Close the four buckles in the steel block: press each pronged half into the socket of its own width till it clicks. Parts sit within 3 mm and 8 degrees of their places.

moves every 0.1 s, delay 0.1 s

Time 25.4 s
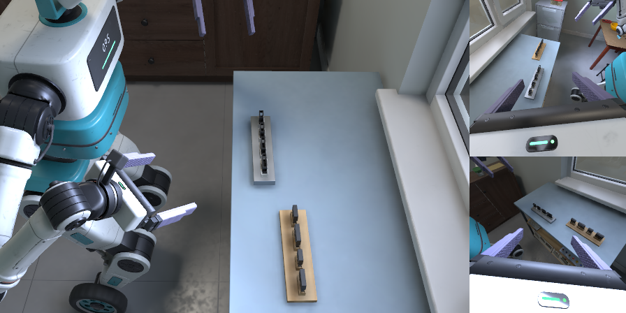C550 R469697397548562562565523427128e383708348 L495693517515558420407480468128e433698604

hold
B500500506
B500500521
L500500501 B500500538
R501500501 B500500547
B500500544
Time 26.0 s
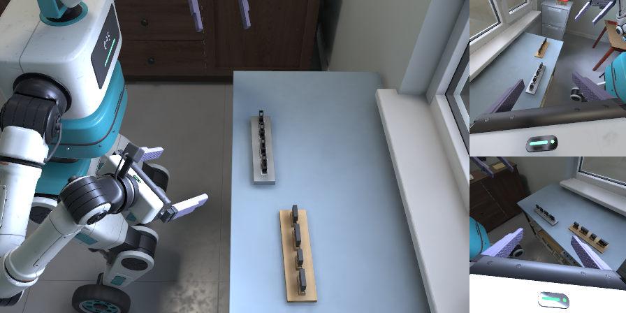C550 R476697405542562567571523434128e396708348 L491693527523558422411480459128e421698607

B500500530
hold
R499500499 L500500499
hold
hold
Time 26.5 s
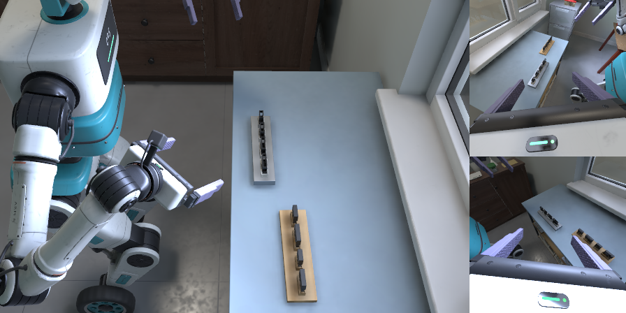C550 R480697410538562569575523438128e403708349 L488693532527558423413480454128e414698609

hold
R508508500500500500460
R517517500500500500460
R527526499500500500460
R535533499
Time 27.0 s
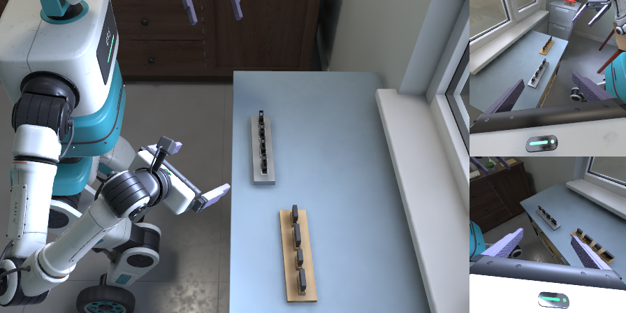C550 R486703410538562569575523438120e403708349 L488693532527558423413480454128e414698609

R539536498499501500460
R541535498499503500465
R539530497496509501500
R536525496494514503500
R533520496493517504500
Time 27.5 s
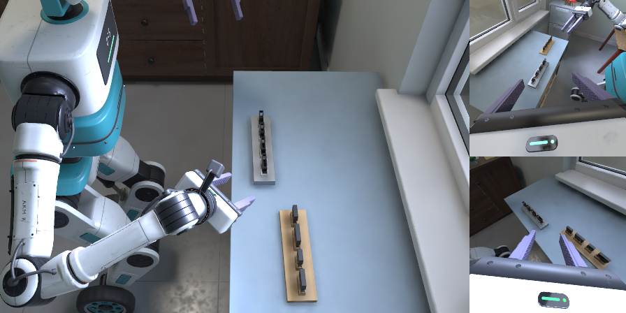C550 R507721409543566562567522429064e411701345 L488693532527558423413480454128e414698609

R531517495492517504500
R529512495492517503500
R529509495493518503500
R528507495493517504500
R528507495493517504500
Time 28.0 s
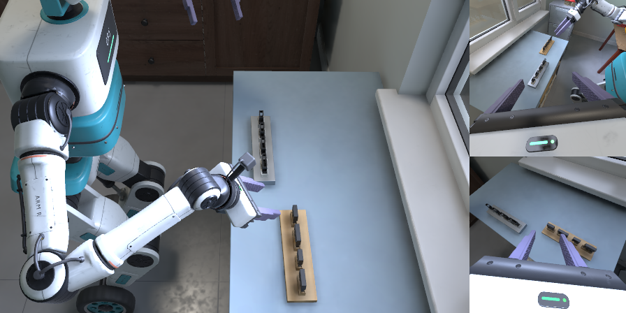C550 R521728407552576539543516411064e421696345 L488693532527558423413480454128e414698609

R527510495492517504500
R526514496492517504500
R524520495493517504500
R522525495493516503500
R517528497494512502500
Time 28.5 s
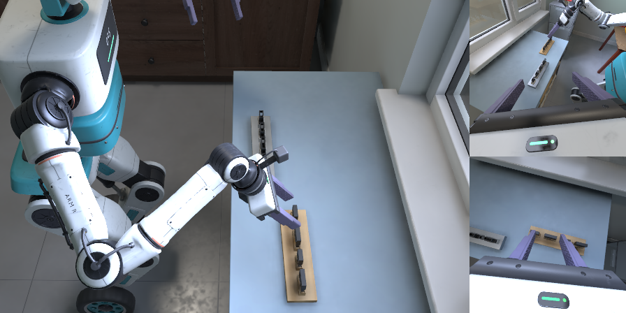C550 R537737404553584508510504401064e443707359 L488693532527558423413480454128e414698609

R512526498496508502500
R506519498
R502510499
R500505500
hold
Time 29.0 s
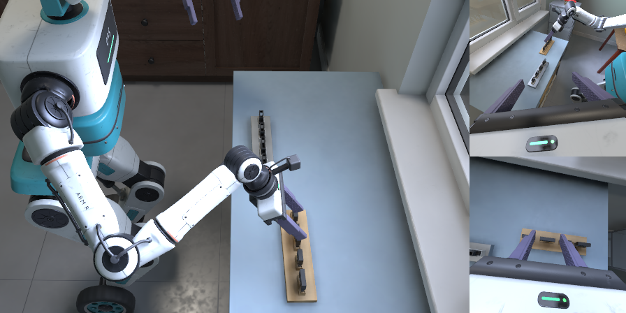C550 R540746404552585502502500400064e445710362 L488693532527558423413480454128e414698609

hold
hold
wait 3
R500505499500500500494
R500510499
R500513499
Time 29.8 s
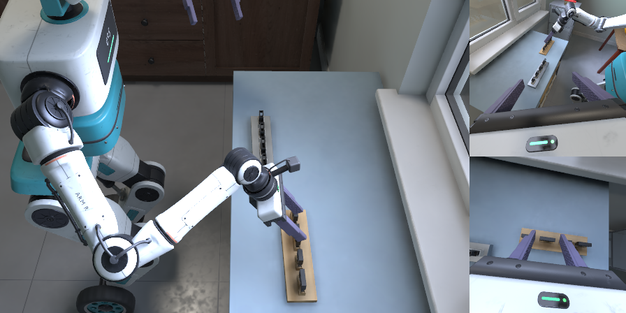C550 R540748403552585502503500400058e445710362 L488693532527558423413480454128e414698609

R500514499
R499516499
R500515500
R500512500
R500507500
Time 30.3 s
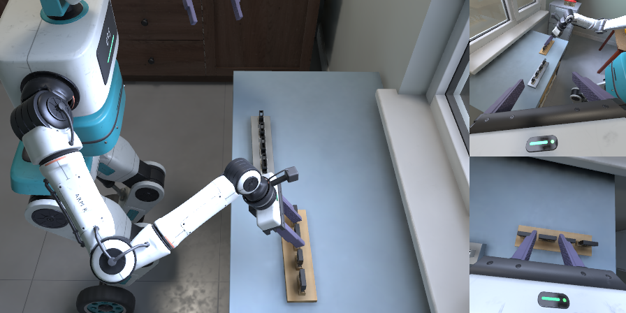C550 R540756403552585502503500400058e443713363 L488693532527558423413480454128e414698609

R500503500
R500502500
R500501500
hold
R500499500500501500460
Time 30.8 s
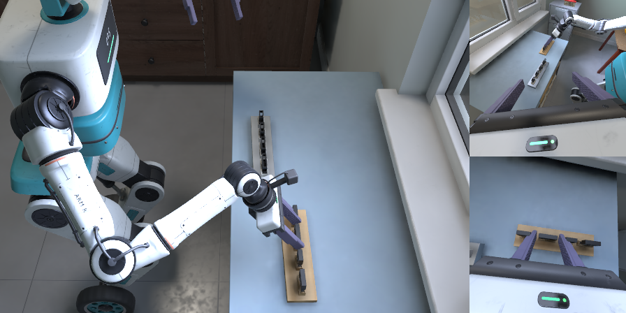C550 R540757403552585502503500400058e442713363 L488693532527558423413480454128e414698609

R500500500500501500460
R500500500500500500460
R500500500500500500460
R500500500500500500490
R500500500500500500490
R500500500500500500490
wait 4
R500489500
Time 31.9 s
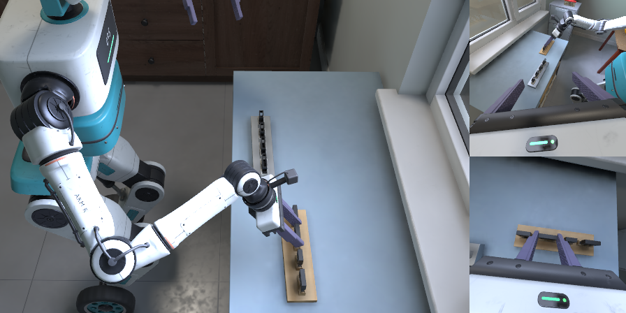C550 R540757403552585501502500400047e442713363 L488693532527558423413480454128e414698609

R500476501
R498463508
R495458518
R492465532
R488478544
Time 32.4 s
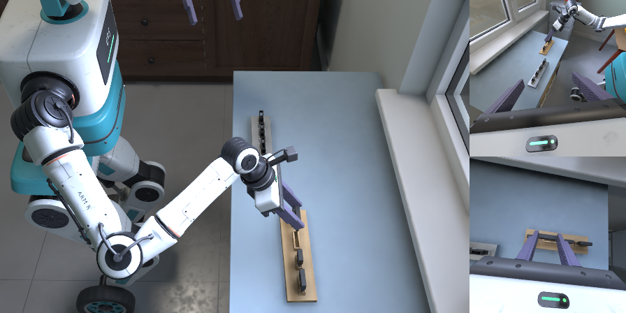C550 R538741408552585501502500400047e447710363 L488693532527558423413480454128e414698609

R487489551
R486496554e523504527
R486499555e524495523
R486500554500499500500e526486520
R486501554e527481522
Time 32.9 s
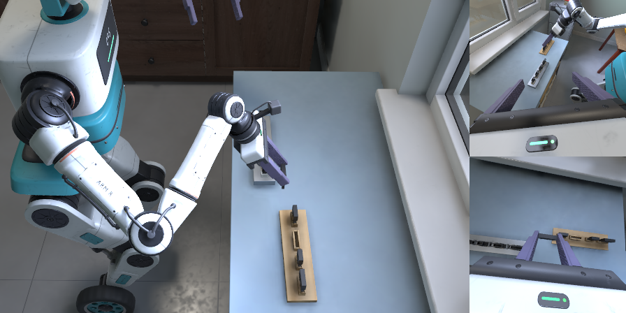C550 R531736437553585501501500400047e459710376 L488693532527558423413480454128e414698609

R486502552e527479525
R489504543e521484523
R492507531e514490517
R496508516e507493508
R498506505e502495500
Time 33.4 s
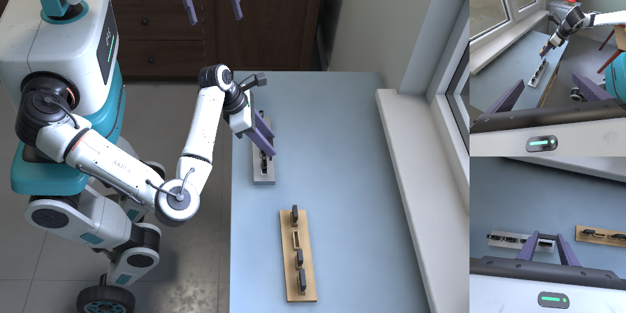C550 R524739459552585501502500400047e472701388 L488693532527558423413480454128e414698609

Re500497498
R500501500
hold
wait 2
R496502498500501500500
R493505497
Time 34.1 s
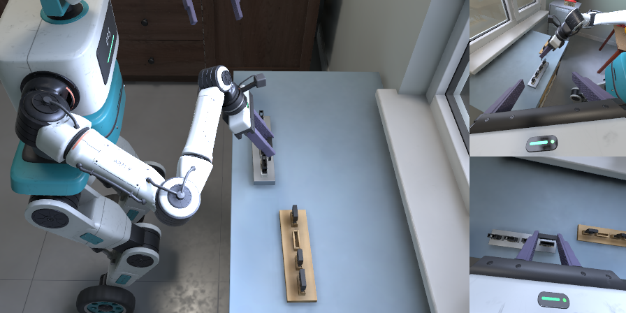C550 R524740460552585501502500400047e472700388 L488693532527558423413480454128e414698609

R493507498
R495508498
R497510499
R499512500
R500513500
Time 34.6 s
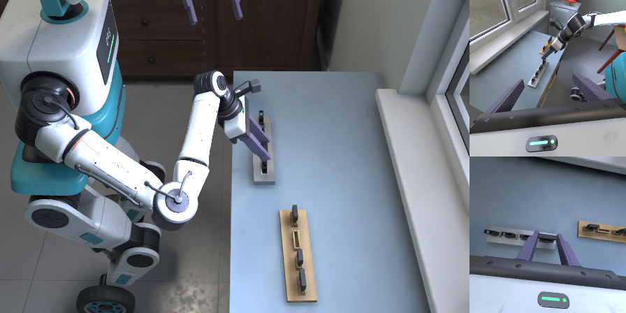C550 R521744459552585501502500400047e470703386 L488693532527558423413480454128e414698609

R500514500
R500514500
R500512500
R500507500
hold
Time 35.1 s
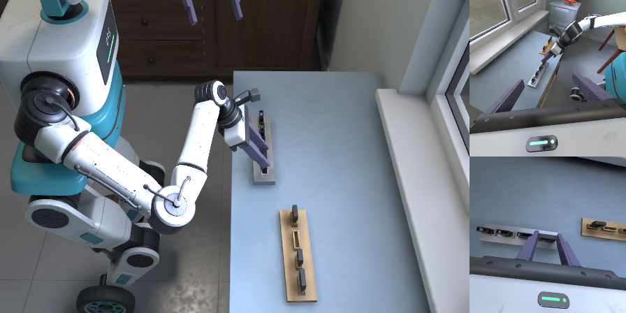C550 R521750459552585501502500400047e468705386 L488693532527558423413480454128e414698609

hold
R500507500500500502500
R499511500500500503500
R499514500500500503500
R499516500500500503500
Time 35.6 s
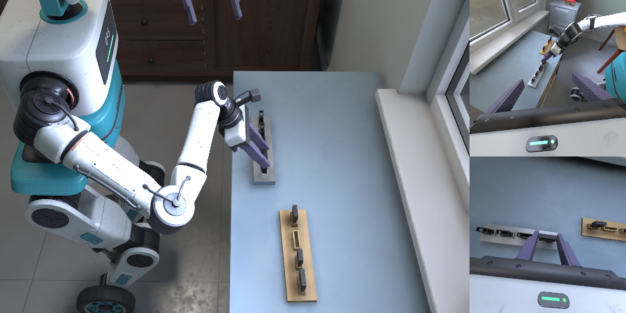C550 R522751459552585501501500400047e468705386 L488693532527558423413480454128e414698609

hold
R498514500
R499508500500500502500
R499502500500500501500
R499499500500500500500
R499497500
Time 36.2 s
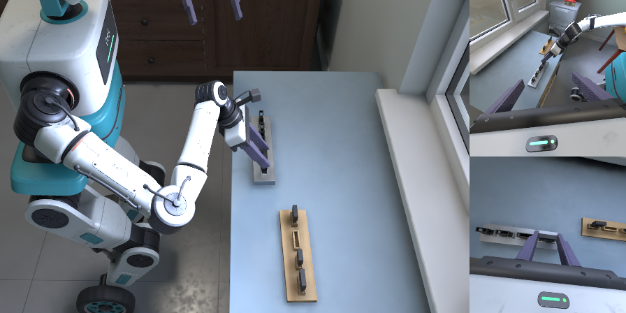C550 R522751459552585501501500400047e468705386 L488693532527558423413480454128e414698609

R500500500
R500504500500500501500
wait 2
R500501500500500500510
R500500500500500500509
hold
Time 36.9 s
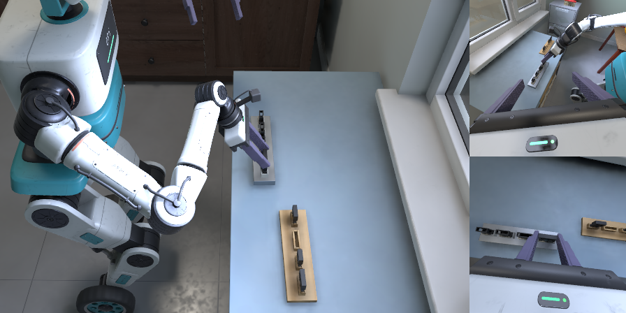C550 R522751459552585501501500400047e468705386 L488693532527558423413480454128e414698609

hold
hold
hold
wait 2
R500488500
R500478497
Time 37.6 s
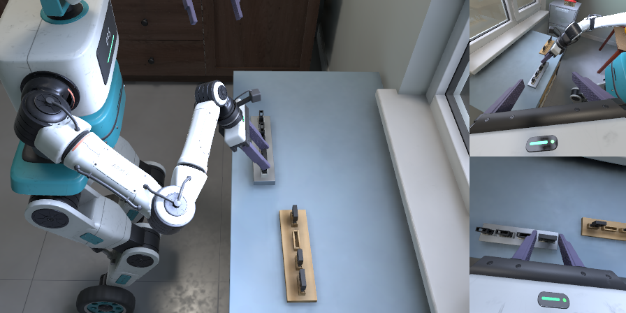C550 R522751459552585501501500400056e468705386 L488693532527558423413480454128e414698609

R504479480
R509486460500500500496
R511493449
R511497447
R511499447
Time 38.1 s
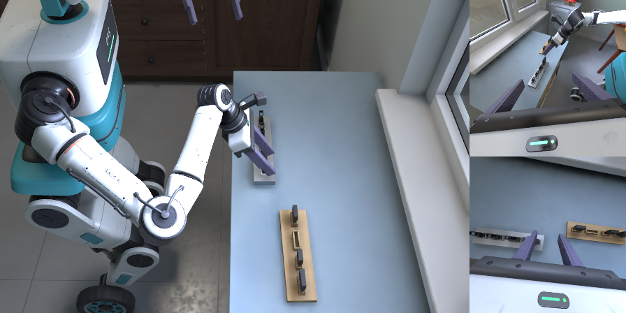C550 R525742441552585501501500400052e461699370 L488693532527558423413480454128e414698609

R511500446
R511500445499500499500e471484468
R512500446
R512500446
R511501446
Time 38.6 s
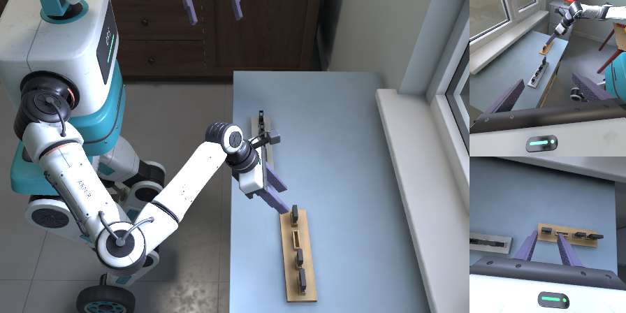C550 R531742415553585501502500400052e449692356 L488693532527558423413480454128e414698609

R511500446
R511500446
R512502446
R511506449
R508512462500500499500
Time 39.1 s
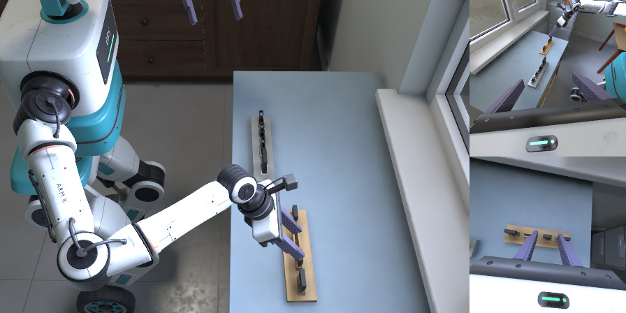C550 R539743383552585501502500400052e436686347 L488693532527558423413480454128e414698609

R505517476
R502515489
R500509497500500500500
R500504500
hold
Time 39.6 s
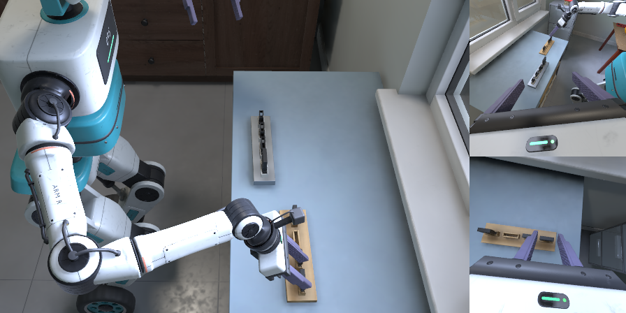C550 R541749374553585501502500400052e435687346 L488693532527558423413480454128e414698609

hold
hold
hold
R500505500
R500511501
R500515500
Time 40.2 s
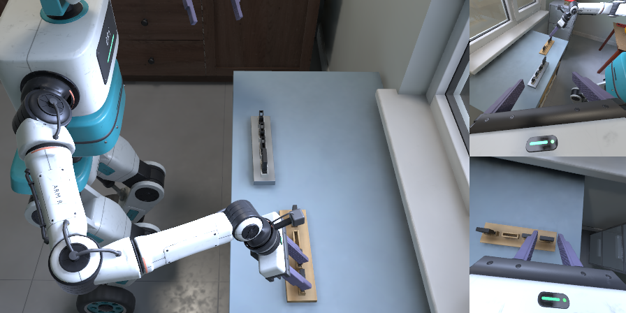C550 R541751374553585501502500400052e435688347 L488693532527558423413480454128e414698609

R500515500
R500512500
R500508500
R500504500
hold
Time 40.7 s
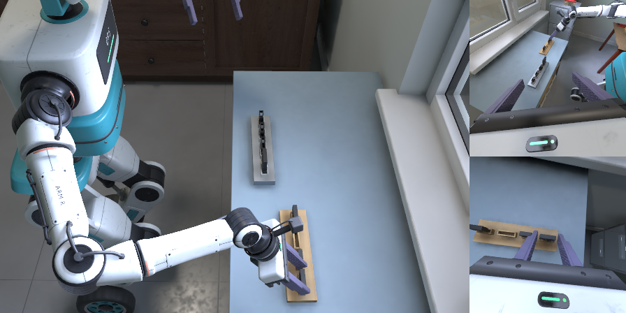C550 R541757374553585501502500400052e435689347 L488693532527558423413480454128e414698609

hold
R500500500500500500460
R500500500500500500460
R500500500500500500460
hold
R500500500500500500490
R500500500500500500490
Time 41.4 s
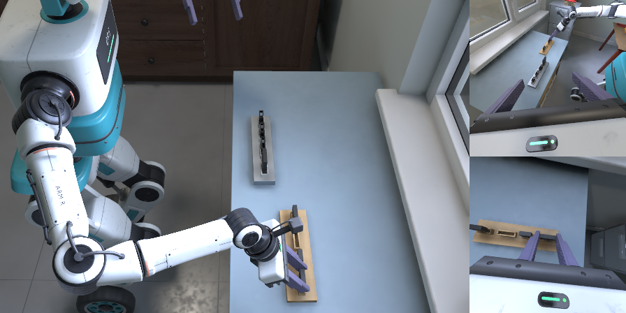C550 R541757374553585501502500400042e435689347 L488693532527558423413480454128e414698609

R500500500500500500490
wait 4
R500489500
R499477501
R499464507
R498459516
R496465531
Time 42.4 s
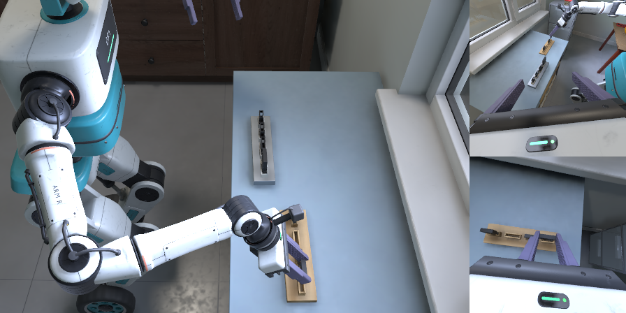C550 R540745376553585501502500400042e435687347 L488693532527558423413480454128e414698609

R494477544e515498506
R493488550
R493495553
R492500554
R492500553
